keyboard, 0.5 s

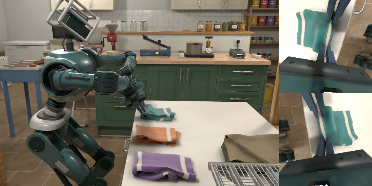R 14 466 1272, 42 81 40, 89 -46 -1, 7. L 14 465 1363, 43 85 -32, -89 45 2, 8. Base. Camera 1312, 0 28 96, 100 0 0

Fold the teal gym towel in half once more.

R> d29 r32 s1 j3 x2 L> d30 r31 s2 j3 x2
